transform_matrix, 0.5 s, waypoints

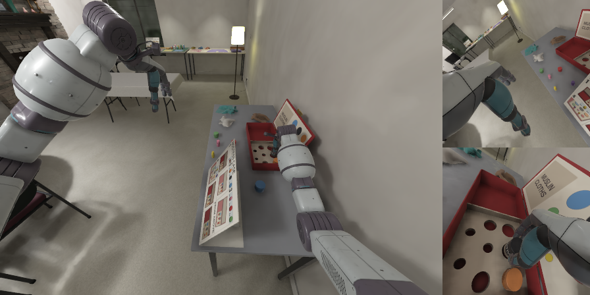R 879 -325 74, 0 0 -100, 93 -37 0, 43, tips 21 25 153, 30 88 154, 5 89 154. L 687 265 496, 0 0 -100, -100 0 0, 119, tips 21 13 152, 30 -130 154, 6 -130 154. Base. Head 3 41. Camera 132 3 741, 75 3 -66, 5 -100 0
right matrix: 0.368 0.930 -0.001 0.879 0.930 -0.368 0.002 -0.325 0.001 -0.002 -1.000 0.074; gripper: 0.043; thumb: 0.021 0.025 0.153; index: 0.030 0.088 0.154; middle: 0.005 0.089 0.154
left matrix: 0.000 -1.000 0.001 0.687 -1.000 0.000 0.000 0.265 0.000 -0.001 -1.000 0.496; gripper: 0.119; thumb: 0.021 0.013 0.152; index: 0.030 -0.130 0.154; middle: 0.006 -0.130 0.154
base: 0.000 0.000 0.000
head: 0.045 0.724

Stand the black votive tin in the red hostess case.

right matrix: 0.369 0.930 0.003 0.879 0.930 -0.369 0.001 -0.325 0.002 0.002 -1.000 0.069; gripper: 0.028; thumb: 0.022 0.037 0.151; index: 0.030 0.080 0.153; middle: 0.006 0.084 0.153
left matrix: 0.000 -1.000 0.001 0.687 -1.000 0.000 0.000 0.266 0.000 -0.001 -1.000 0.496
